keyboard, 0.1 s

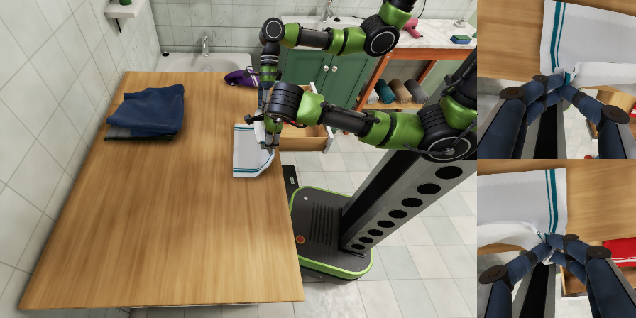R 111 584 737, -3 100 0, 1 1 100, 0, tips 0 -16 144, 12 -2 145, -12 -1 144. L 116 582 527, 0 100 0, -6 0 100, 0, tips 0 13 144, 12 0 145, -12 -1 146. Base. Camera 1564, 3 78 62, 100 -3 0

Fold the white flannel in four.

R> d4 f2 L> d4 f3
